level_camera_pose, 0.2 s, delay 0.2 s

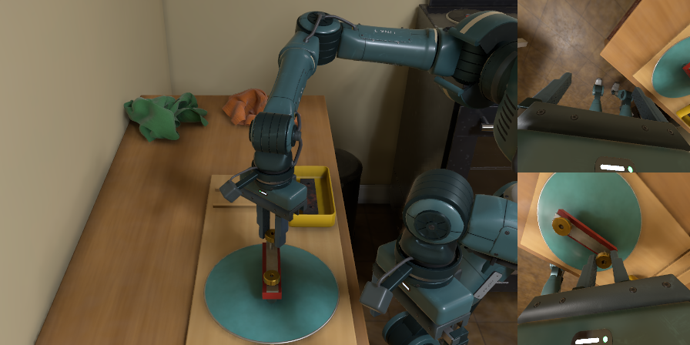R 20 647 747, 0 100 0, -75 0 66, 26. L 181 559 448, 0 100 0, -44 0 90, 110. Base. Camera 752, 0 57 82, 100 1 0
R505662437500600500425500566026 L545640362500600500456500590110 B500500500

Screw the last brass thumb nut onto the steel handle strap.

R504663437500600500425500566020
